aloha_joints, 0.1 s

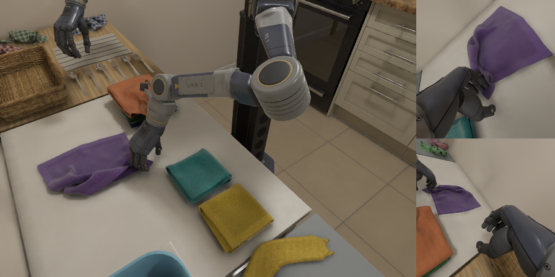R joints 72 95 -94 104 107 -40 -8, 491 -209 993, 3 19 -98, 81 57 14, 31, tips 15 24 124, 21 70 125, 4 70 125, -12 70 121, -28 72 109. L joints 46 78 -116 104 39 -61 82, 464 160 802, -13 -1 -99, -99 -6 13, 40, tips 15 -19 124, 21 -74 126, 4 -75 126, -13 -74 122, -27 -77 109. Torso joints 560. Base. Camera 622 696 1415, -40 -58 -71, -82 57 0
[0.799, 1.355, -2.023, 1.816, 0.678, -1.063, 1.427, 0.42, 0.015, -0.019, 0.124, 0.021, -0.074, 0.126, 0.004, -0.075, 0.126, -0.013, -0.074, 0.122, -0.027, -0.077, 0.109, 1.248, 1.662, -1.647, 1.812, 1.871, -0.704, -0.131, 0.32, 0.015, 0.024, 0.124, 0.021, 0.070, 0.125, 0.004, 0.070, 0.125, -0.012, 0.070, 0.121, -0.028, 0.072, 0.109, 0.560, 0.000, 0.000, 0.000]

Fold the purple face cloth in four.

[0.768, 1.311, -2.017, 1.857, 0.635, -1.163, 1.533, 0.42, 0.015, -0.020, 0.124, 0.022, -0.074, 0.125, 0.004, -0.076, 0.126, -0.013, -0.075, 0.122, -0.027, -0.077, 0.109, 1.248, 1.663, -1.646, 1.812, 1.872, -0.705, -0.131, 0.32, 0.015, 0.023, 0.124, 0.021, 0.070, 0.125, 0.004, 0.070, 0.125, -0.013, 0.070, 0.122, -0.027, 0.072, 0.110, 0.560, 0.000, 0.000, 0.000]
